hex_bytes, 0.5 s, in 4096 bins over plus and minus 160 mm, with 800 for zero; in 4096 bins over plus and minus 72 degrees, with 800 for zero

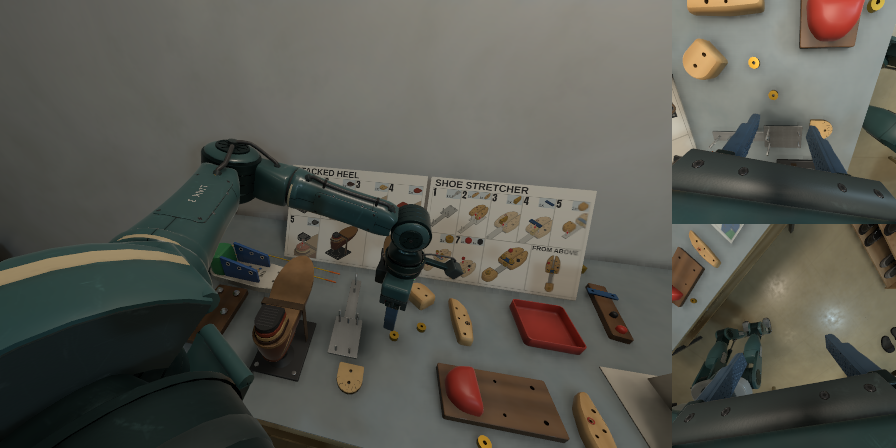R 455 186 -185, 0 100 0, 73 0 -68, 110. L 120 454 350, 0 100 1, -41 1 -91, 65. Base. Head 43 34. Camera 586, 0 56 83, 100 0 0

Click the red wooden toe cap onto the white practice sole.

800800800800800800000CDC9158CE80080CD19514800800800800800
